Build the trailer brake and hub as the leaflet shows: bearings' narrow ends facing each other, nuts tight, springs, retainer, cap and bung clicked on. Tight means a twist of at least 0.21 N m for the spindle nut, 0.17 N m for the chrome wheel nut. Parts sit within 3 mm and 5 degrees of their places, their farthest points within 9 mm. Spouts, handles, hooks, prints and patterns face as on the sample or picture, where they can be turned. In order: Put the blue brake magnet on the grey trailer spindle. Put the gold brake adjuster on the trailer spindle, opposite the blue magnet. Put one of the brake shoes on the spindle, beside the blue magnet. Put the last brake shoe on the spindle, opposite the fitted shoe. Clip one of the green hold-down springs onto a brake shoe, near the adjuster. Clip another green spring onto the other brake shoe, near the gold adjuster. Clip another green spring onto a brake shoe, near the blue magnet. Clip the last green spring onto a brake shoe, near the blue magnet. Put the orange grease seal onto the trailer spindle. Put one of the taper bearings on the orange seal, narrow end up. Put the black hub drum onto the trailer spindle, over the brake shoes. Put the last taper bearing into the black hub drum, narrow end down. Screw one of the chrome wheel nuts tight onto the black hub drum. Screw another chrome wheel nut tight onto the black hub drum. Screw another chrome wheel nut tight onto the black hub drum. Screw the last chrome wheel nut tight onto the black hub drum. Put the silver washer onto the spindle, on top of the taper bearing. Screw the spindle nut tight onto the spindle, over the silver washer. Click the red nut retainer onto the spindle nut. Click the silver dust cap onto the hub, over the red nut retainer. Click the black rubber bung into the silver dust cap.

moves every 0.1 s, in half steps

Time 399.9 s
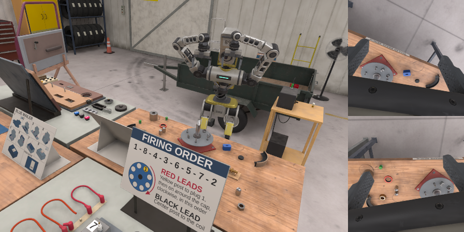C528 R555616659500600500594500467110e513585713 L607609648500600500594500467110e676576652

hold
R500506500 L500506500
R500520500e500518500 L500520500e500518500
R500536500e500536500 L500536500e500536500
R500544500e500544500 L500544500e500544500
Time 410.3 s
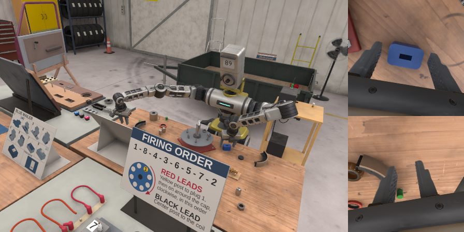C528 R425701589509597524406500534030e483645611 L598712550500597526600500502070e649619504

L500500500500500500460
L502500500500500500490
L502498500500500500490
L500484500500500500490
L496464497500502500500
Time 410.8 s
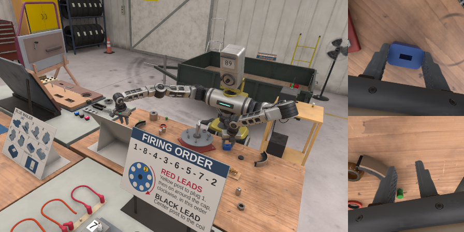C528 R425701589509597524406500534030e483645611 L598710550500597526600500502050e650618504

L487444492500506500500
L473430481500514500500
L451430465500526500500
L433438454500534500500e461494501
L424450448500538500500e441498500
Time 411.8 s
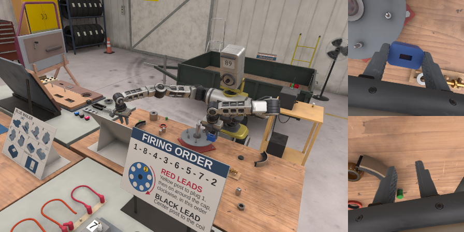C528 R425701589509597524406500533030e483645612 L565681533515596522583500444050e627617508

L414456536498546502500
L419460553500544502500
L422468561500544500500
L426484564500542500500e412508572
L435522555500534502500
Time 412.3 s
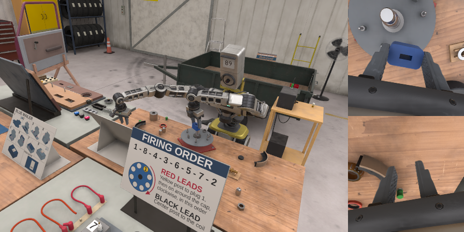C528 R425701589509597524406500533030e483645612 L542672547523596514551500414050e600619524

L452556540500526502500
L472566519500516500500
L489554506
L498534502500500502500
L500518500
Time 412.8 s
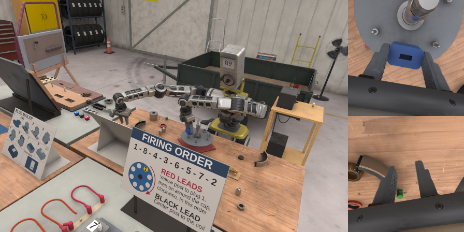C528 R425701589509597524406500534030e483646611 L535686553524597510540500408050e592627528

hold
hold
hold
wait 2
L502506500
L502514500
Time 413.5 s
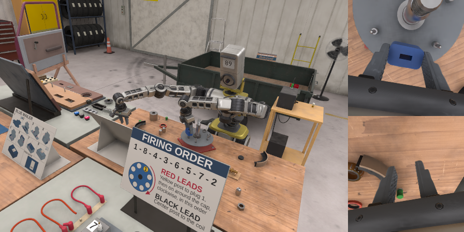C528 R425701589509597524406500534030e483646611 L535688553524597510540500408050e592627528

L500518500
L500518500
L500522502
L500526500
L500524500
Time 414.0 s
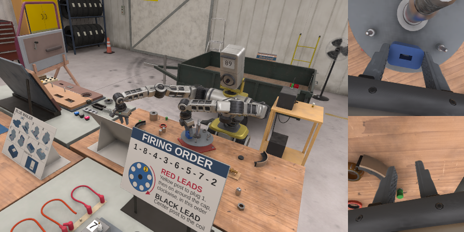C528 R425701589509597524406500533030e483646611 L536694553524597510540500408050e591630527

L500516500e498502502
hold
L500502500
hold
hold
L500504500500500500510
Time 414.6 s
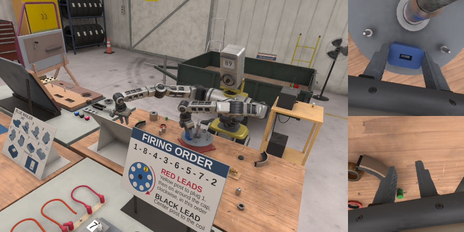C528 R425701589509597524406500534030e483646611 L535696553524597510540500408050e591631527

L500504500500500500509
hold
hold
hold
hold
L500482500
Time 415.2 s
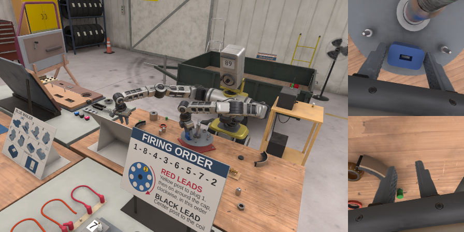C528 R425701589509597524406500534030e483646611 L535696553524597510540500408059e591631527

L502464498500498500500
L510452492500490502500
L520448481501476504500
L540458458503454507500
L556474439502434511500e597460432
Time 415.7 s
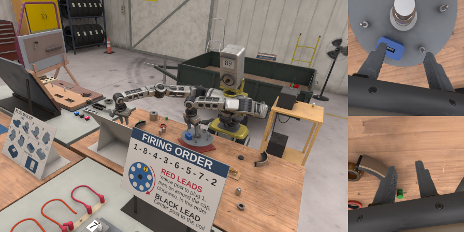C528 R425701589509597524406500534030e483646611 L542684546516597516563503422059e600624521

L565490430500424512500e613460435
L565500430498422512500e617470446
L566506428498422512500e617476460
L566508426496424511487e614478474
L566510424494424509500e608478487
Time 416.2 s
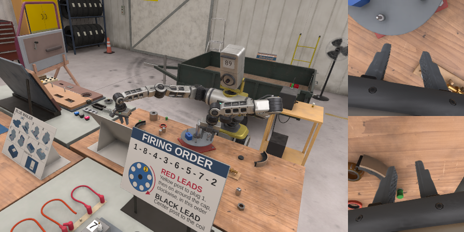C528 R425701589509597524406500534030e483646611 L560685526490598516598512484046e632615508

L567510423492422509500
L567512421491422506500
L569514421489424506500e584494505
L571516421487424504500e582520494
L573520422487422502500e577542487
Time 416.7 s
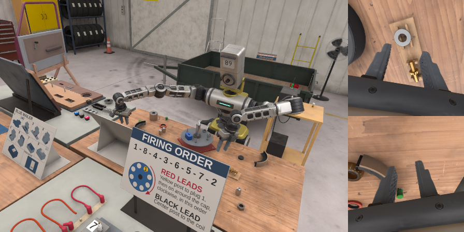C528 R425701589509597524406500534030e483645611 L579689504480598494583520553046e658614507

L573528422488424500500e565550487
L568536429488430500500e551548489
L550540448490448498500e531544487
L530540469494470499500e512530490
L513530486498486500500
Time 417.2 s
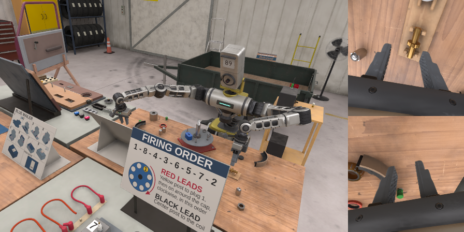C528 R425701589509597524406500533030e483645611 L593699490486597478549526583046e670626504

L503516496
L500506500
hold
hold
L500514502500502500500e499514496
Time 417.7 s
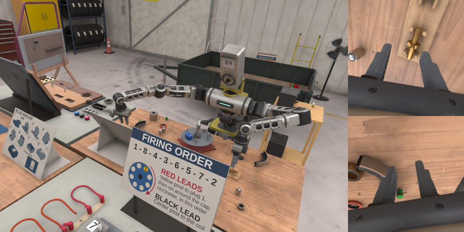C528 R425701589509597524406500533030e483645611 L593700489486597478548526583046e670627503

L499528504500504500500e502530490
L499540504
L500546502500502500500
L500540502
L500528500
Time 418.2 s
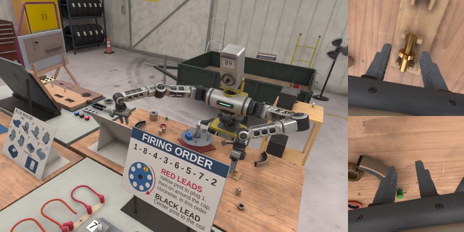C528 R425701589509597524406500534030e483645611 L593711490486597478550526582046e669634501

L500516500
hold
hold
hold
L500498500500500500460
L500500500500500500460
